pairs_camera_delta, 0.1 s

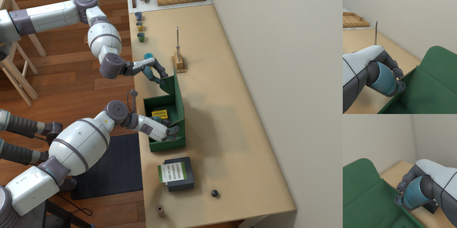R 4 54 1020, 56 -1 83, 65 62 -44, 0, tips 23 49 153, 29 72 156, 6 67 154. L -37 -155 1156, 68 61 41, -40 77 -50, 0, tips 23 -48 153, 30 -71 156, 6 -66 154. Base. Camera 1079, -3 -55 -84

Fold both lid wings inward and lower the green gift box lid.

R: position x=-20 y=+1 z=+19 rotation rx=+2.4 ry=+4.9 rz=+3.3 grip=-1 thumb thumb_x=+1 thumb_y=+8 thumb_z=-2 index index_x=+0 index_y=-11 index_z=-4 middle middle_x=+0 middle_y=-1 middle_z=-1 | L: position x=-17 y=+21 z=+5 rotation rx=-1.1 ry=-0.2 rz=-6.4 grip=+1 thumb thumb_x=+1 thumb_y=-9 thumb_z=-3 index index_x=-1 index_y=+12 index_z=-4 middle middle_x=-1 middle_y=+1 middle_z=-1 | base forward=+0 left=+0 turn_left=+0.0
